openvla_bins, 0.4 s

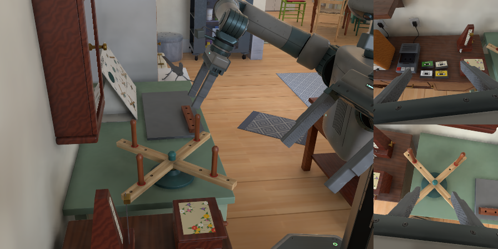R 24 -82 1150, -44 82 36, -12 -45 88, 81. L 212 61 623, -67 72 18, -27 -46 84, 128. Base. Camera 743, 1 -89 -46

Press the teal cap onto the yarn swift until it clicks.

done
